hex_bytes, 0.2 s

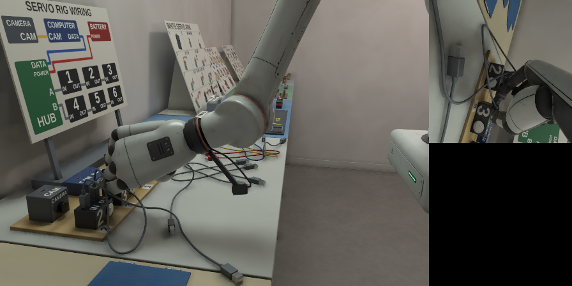R -186 284 694, -56 51 65, -76 0 -65, 0, tips 22 52 176, 31 82 178, 8 53 98, -14 52 85, -30 52 80. Base. Camera 344, 0 28 96, 100 -1 0

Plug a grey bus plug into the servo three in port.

800800800800800800FFF83A7F580C80C809804800800800800800800800800800800800800
